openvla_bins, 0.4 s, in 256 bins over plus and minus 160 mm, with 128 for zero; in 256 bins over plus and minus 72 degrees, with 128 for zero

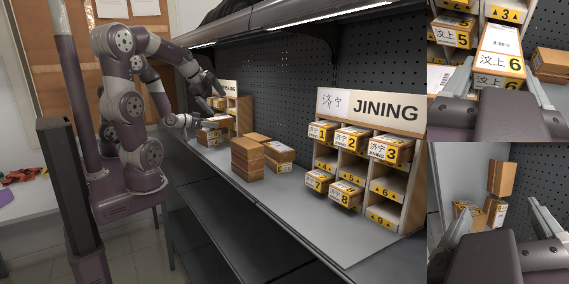R 11 -161 979, 55 61 56, 49 -79 37, 91. L -4 -91 1213, 89 6 45, 42 26 -87, 73. Base. Camera 423, -6 -95 -31

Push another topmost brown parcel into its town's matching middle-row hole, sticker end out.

128 128 128 128 128 128 247 162 121 142 128 128 128 190 128 128 128
